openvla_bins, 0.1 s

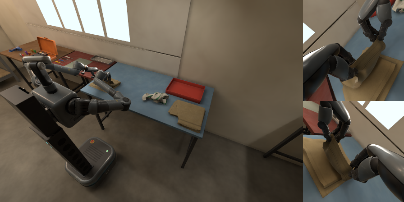R -453 -212 1385, -1 54 84, 1 -84 54, 0, tips 17 38 123, 24 55 126, 6 52 126, -13 48 121. L -564 -258 1429, 17 60 78, -81 53 -23, 0, tips 17 -41 122, 24 -56 124, 6 -53 125, -13 -48 121. Base. Camera 965, 1 -71 -70

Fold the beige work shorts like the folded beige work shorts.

126 135 129 131 129 128 0 128 128 128 128 128 128 128 128 128 128 128 128 126 136 129 130 130 125 1 128 128 128 128 128 128 128 128 128 128 128 128 128 128 128
